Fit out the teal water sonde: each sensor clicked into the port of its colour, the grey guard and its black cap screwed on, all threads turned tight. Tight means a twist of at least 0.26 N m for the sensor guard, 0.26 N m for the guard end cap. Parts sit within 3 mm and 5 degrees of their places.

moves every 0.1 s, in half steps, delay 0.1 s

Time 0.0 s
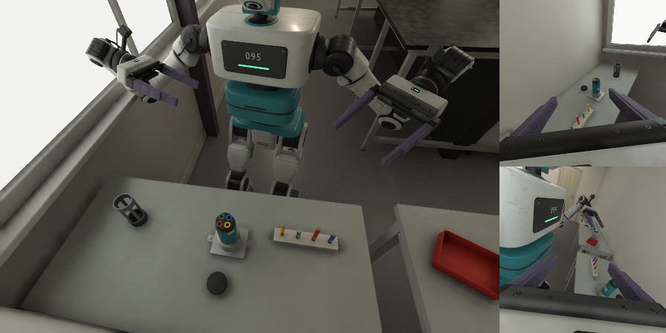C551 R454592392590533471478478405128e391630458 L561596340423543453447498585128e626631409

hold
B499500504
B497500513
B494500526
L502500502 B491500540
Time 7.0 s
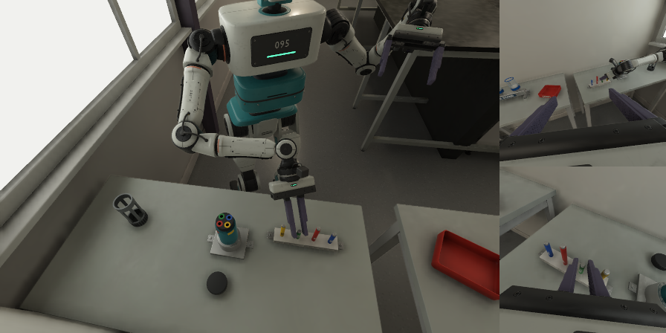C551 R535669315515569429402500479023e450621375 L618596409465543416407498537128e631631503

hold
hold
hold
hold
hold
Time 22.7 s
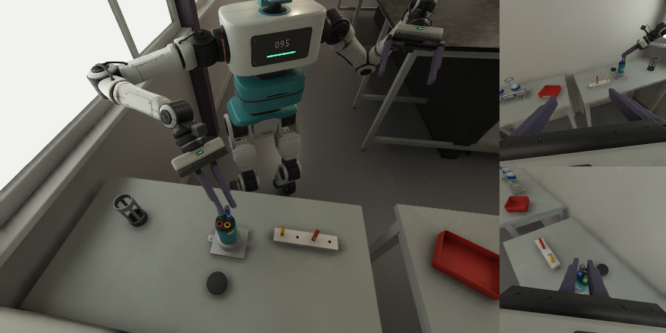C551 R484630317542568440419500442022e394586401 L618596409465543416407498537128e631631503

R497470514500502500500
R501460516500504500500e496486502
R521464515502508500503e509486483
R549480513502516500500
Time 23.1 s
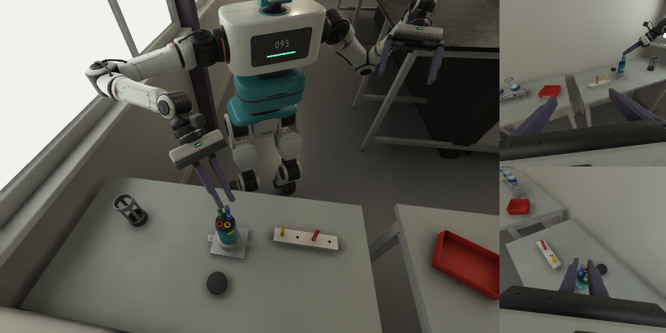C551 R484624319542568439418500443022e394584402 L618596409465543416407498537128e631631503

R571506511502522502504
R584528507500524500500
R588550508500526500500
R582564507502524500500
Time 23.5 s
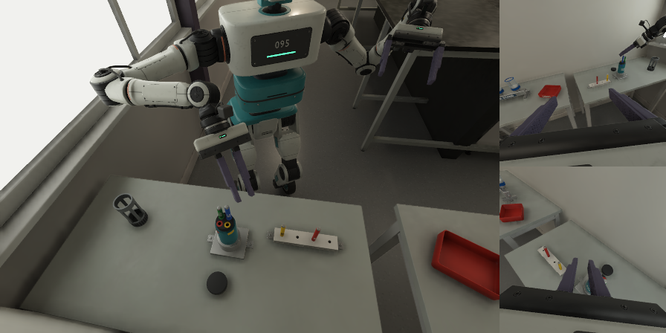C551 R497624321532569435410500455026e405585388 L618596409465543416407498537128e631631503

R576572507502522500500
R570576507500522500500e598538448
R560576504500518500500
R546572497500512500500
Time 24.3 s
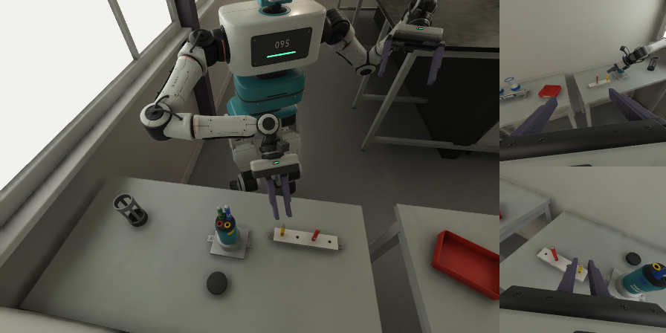C551 R521652322515569430402500479026e436601371 L618596409465543416407498537128e631631503

hold
hold
hold
R500508494
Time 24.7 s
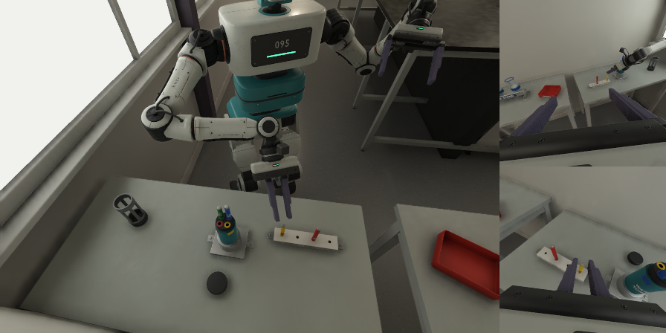C551 R521654322516569430402500478026e436602371 L618596409465543416407498537128e631631503

R501516490
R503528486
R505536482502500500497
R503532484
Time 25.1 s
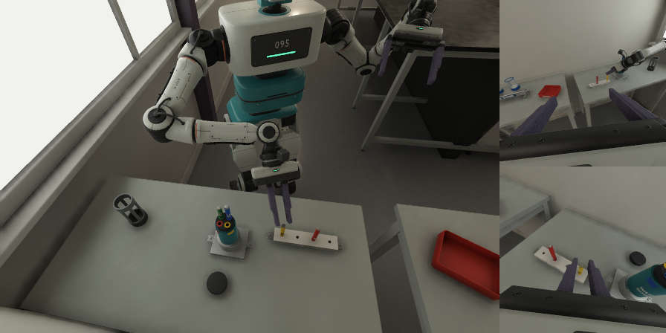C551 R522658319516570430402500479026e436603371 L618596409465543416407498537128e631631503

R501520488
R500510496
hold
hold
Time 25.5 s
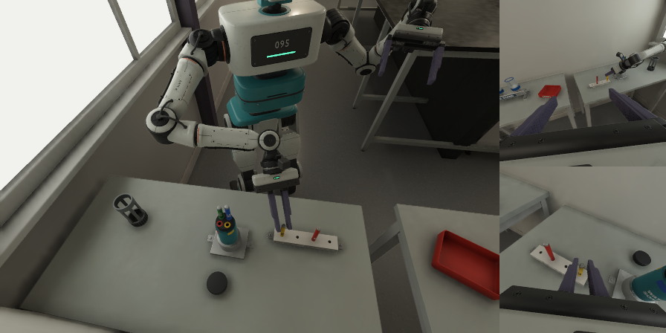C551 R522662317516570430402500479023e437605372 L618596409465543416407498537128e631631503

R500500500500500500477
hold
hold
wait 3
R500488498
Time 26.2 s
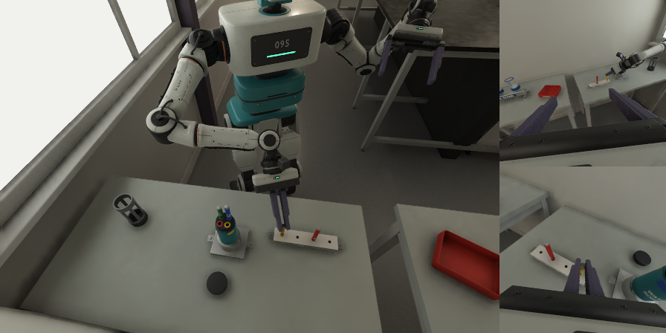C551 R522662317516570430402500478011e437605372 L618596409465543416407498537128e631631503

R500474498e500480494
R496450500500498500500
R488432499
R472420496500492500500
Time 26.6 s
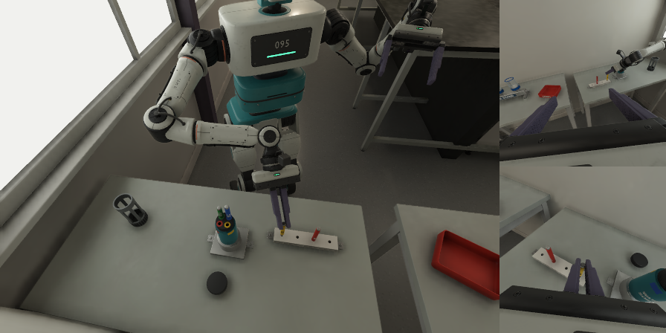C551 R522656317516570430402500478012e436602371 L618596409465543416407498537128e631631503

R456418493500486502500
R446420491500484500500
R445422490500484500500
R445422490500482500500
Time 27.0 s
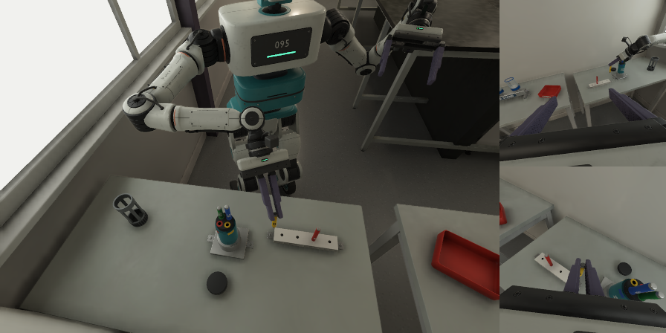C551 R513639316522570432405500470012e425593374 L618596409465543416407498538128e631631503

R442422492500482500500e433456542
R438426492500482500500
R437434490500480500500
R435454490500480500500
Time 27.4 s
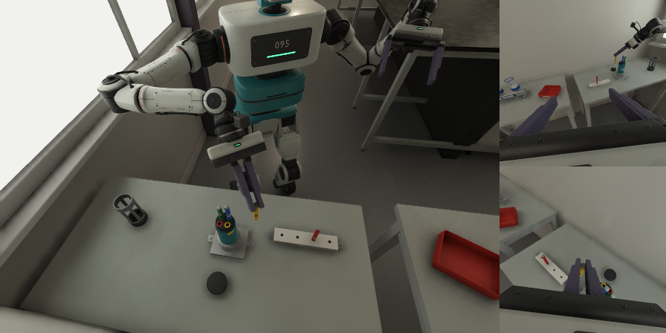C551 R501622314531570435410500457012e410584383 L618596409465542416407498538128e631632502

R435476490500480500500
R442502492500484500500
R456522493500488500500
R476528496
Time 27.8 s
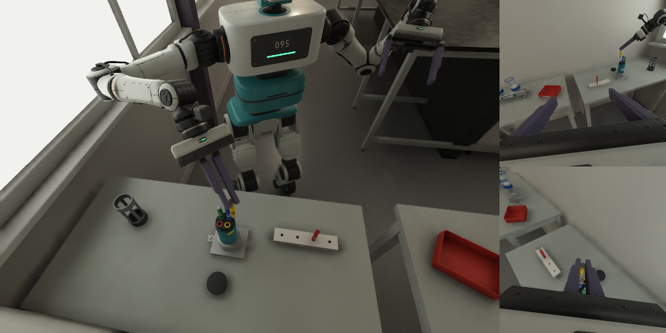C551 R487616312540570441417501445012e399583394 L618596409465542416407498538128e631631502

R492526499500498502500
R500516500
R500506500
hold
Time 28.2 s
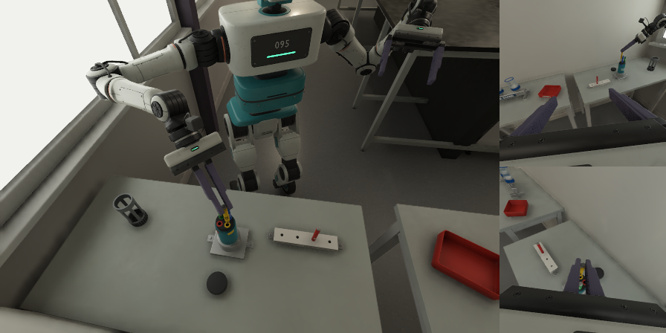C551 R484621312541570441418500442012e397584397 L618596409465543416407498537128e631631503

hold
hold
R498510500
R496518498498498500500
R496520498
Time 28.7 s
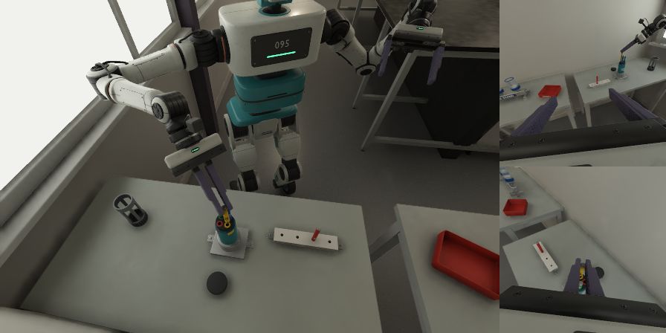C551 R483623312541570442418500442012e397584397 L618596409465543416407498537128e631631503

R498518500
R500520500
R500524500502502500500
R498524500
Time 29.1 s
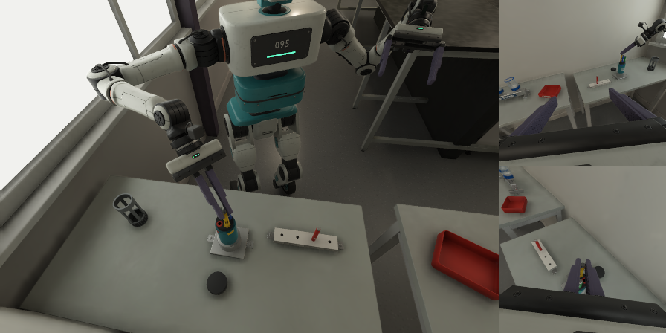C551 R483627311542570441419499442012e396585398 L618596409465543416407498537128e631631503

R500524502502500502500
R500526502
hold
R498526500506500502500
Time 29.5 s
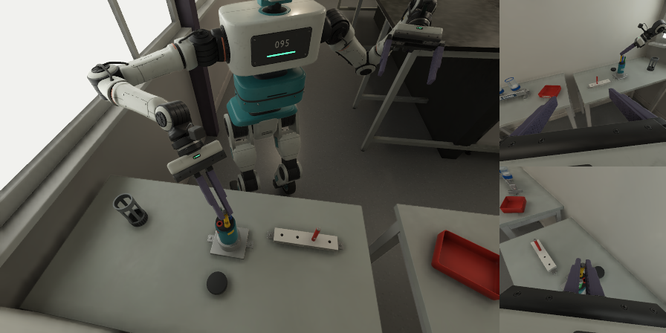C551 R483627312541569440419499442012e396586398 L618596409465542416407498537128e631631503

hold
hold
R500518502504500502500
R500510502
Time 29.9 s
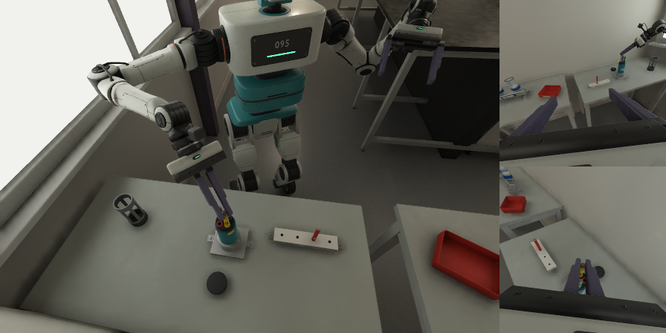C551 R483628311542569441419499442012e396586398 L618596409465542416407498537128e631632503

R500504500502500500500
R500498502
R500496500
hold
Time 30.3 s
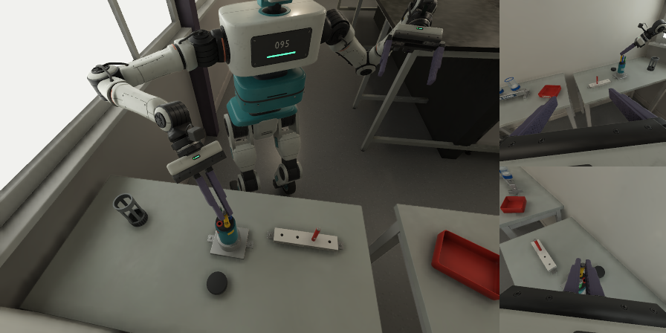C551 R483628311542569441419499442012e396586398 L618596408465543416407498537128e631631503

hold
R500496502500500500510
hold
hold
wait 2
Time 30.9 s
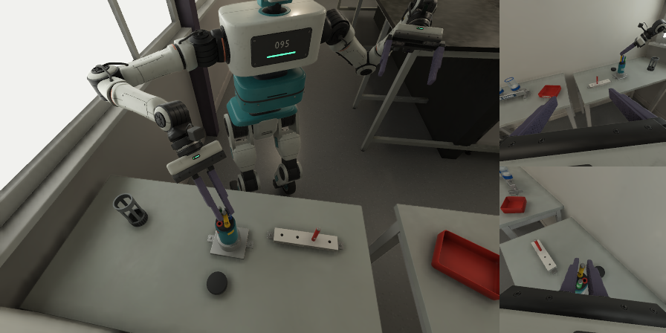C551 R483627311542569441419499442022e396586398 L618596409465543416407498537128e631631502

hold
R498496502
R496484506
R495470510
R501458516500502500500
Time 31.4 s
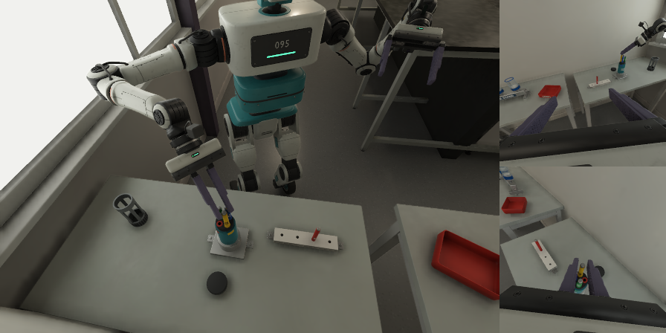C551 R483625312542569441419499442022e396585399 L618596409465543416407498537128e631631503

R521460515500506500500
R549478511500510500500e524492463
R576494507500514500503e544494443
R592504508500516500500e565498428
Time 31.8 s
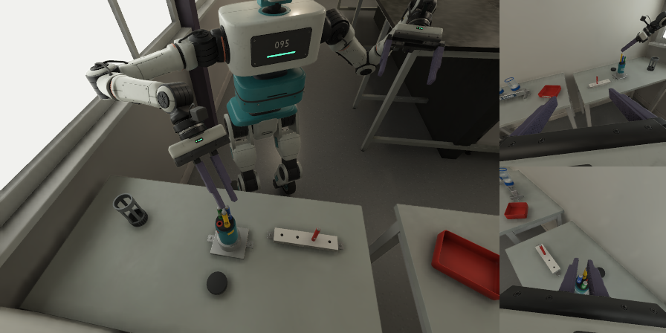C551 R487618315539569439416500445022e398584395 L618596409465543416407498537128e631631503

R600514508500518500504
R600524508498518500500
R596536508498518500500
R592544508500516498500
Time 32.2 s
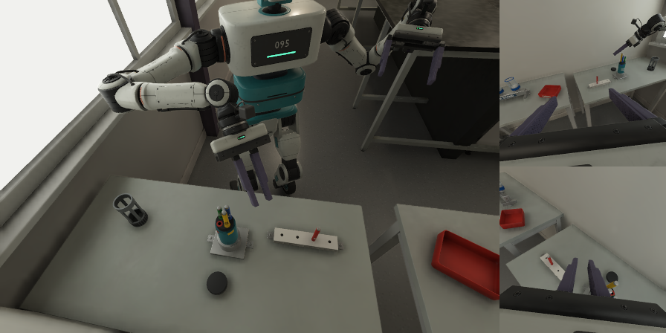C551 R508621317531569435410499457026e415584379 L618596409465543416407498537128e631631503

R590550506500516498500
R588554506500516498500e605522463
R588558508498514500500
R586558508498514500500
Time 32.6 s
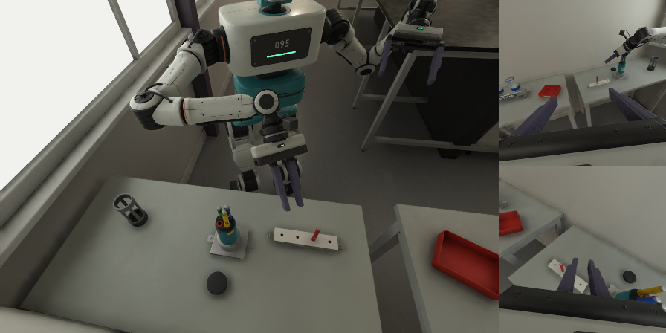C551 R528631318523569431405500468026e438590368 L618596409465543416407498537128e631631503

R574562505500512500500
R554562497500510498500
R532556494
R514540493
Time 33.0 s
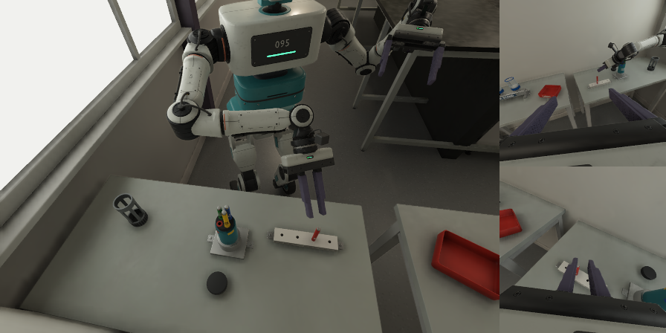C551 R544645318516569429403500478026e458597366 L618596409465543416407498537128e630631503

R504524494500500500500
hold
hold
hold
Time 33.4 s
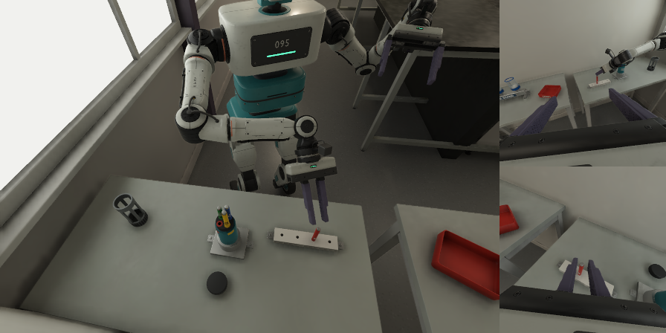C551 R546651317516569429402500479026e460600367 L618596409465543416407498537128e630631503

R500500500
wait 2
R500508496
R501516492
R503528486
R503536482500500500497
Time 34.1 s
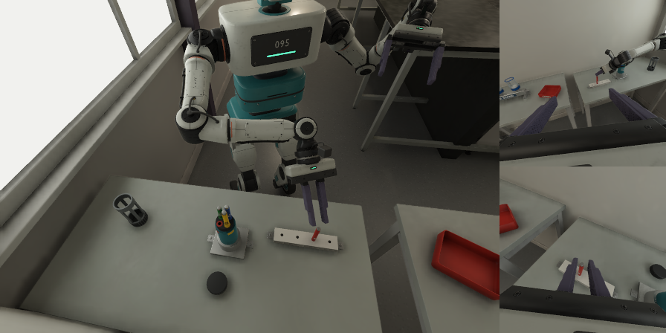C551 R546652317516569429402500478026e460601367 L618596409465543416407498537128e630631503

R503532484
R503520490
R500510494
hold
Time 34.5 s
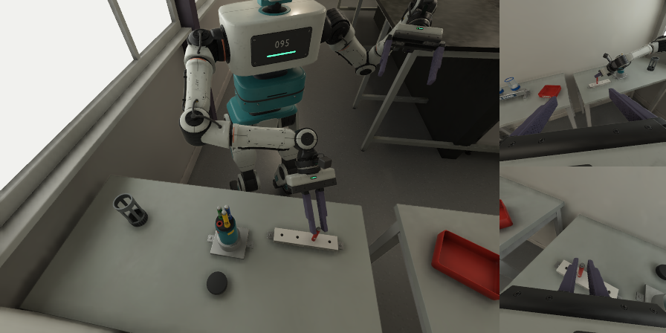C551 R547659313516569429402500479023e462604368 L618596409465543416407498537128e630631503

R500500500
R500500500498500500477
hold
R500500500500500500500
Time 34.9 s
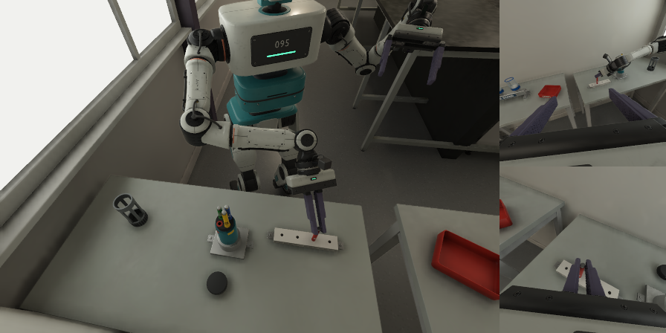C551 R547659313516568429402500478012e462604368 L618596409465543416407498537128e630631503

hold
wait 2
R500488500e500486496
R498472500
R494450500
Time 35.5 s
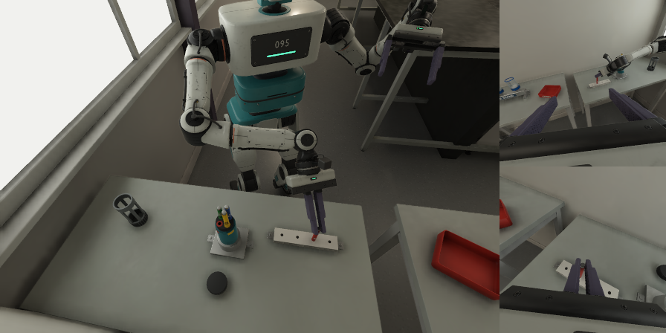C551 R547658313516568429402500478012e462603367 L618596409465543416407498537128e630631503

R486432501500498500500
R464424500500494500500
R442426498500492500500
R430430497500490500500
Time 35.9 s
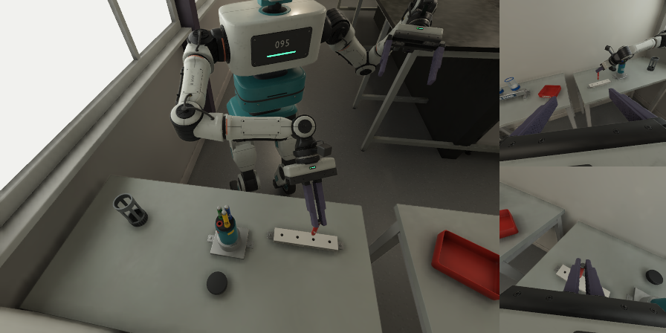C551 R543645313518568429403500476012e456596366 L618596409465543416407498538128e630631503

R428430497500490500500
R428430499502490500500
R428432499502490502500
R426432499500490502500e422462527
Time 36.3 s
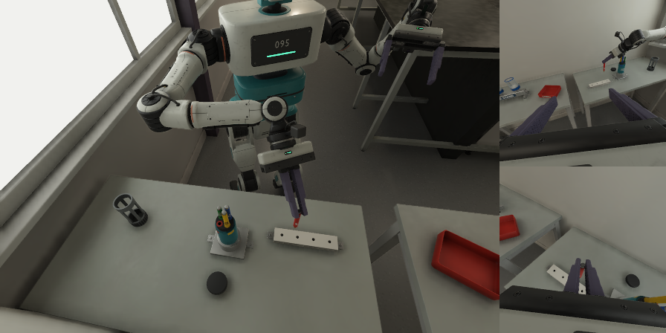C551 R527629313523568431405501469012e437589368 L618596409465542416407498538128e630631503

R426432497500490500500e422464533
R426432499500490500500
R426432499500490500500
R428432499500490500500
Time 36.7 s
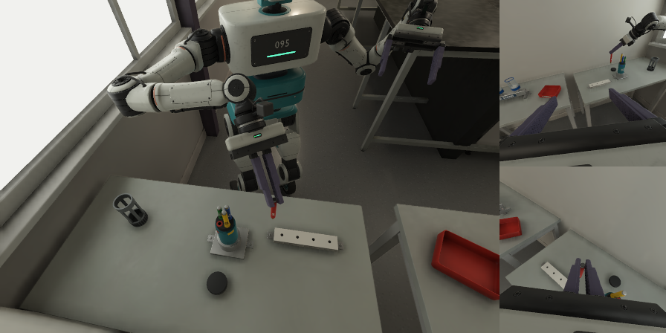C551 R511614313528568433408500461012e420582376 L618596409465542416407498538128e630631503

R426434497500490500500
R422440499500488500500
R420448499500486500500
R422468499500484500500
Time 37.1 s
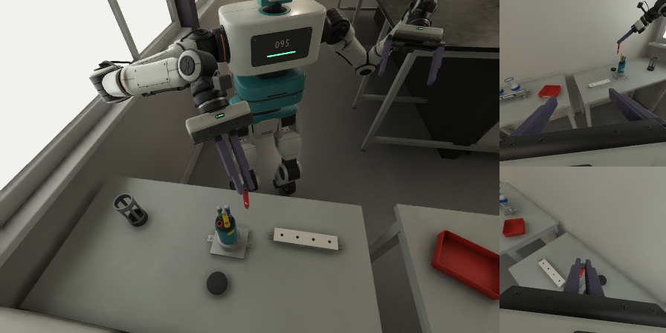C551 R495600313534568435411500454012e407578386 L618596409465543416407498538128e630631503

R430492499500482500500
R450520499500486500500
R470540500500492502500
R488556499500496502500
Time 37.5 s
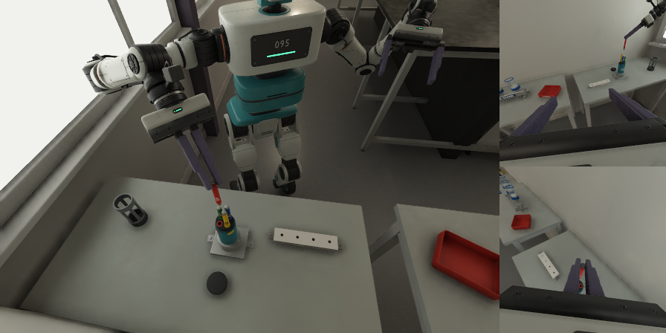C551 R480597313542568440418501443012e397580397 L618596409465543416407498538128e630631503

R496562500
R500564500
R500562500
R500548500
